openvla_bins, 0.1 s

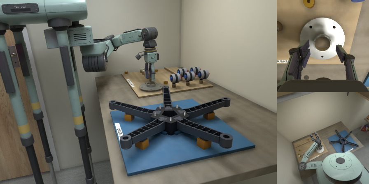R 75 -88 1194, 6 94 34, 26 32 -91, 68. Base. Camera 419, -6 -94 -35

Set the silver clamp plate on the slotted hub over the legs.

128 130 129 128 128 128 144 128 128 128
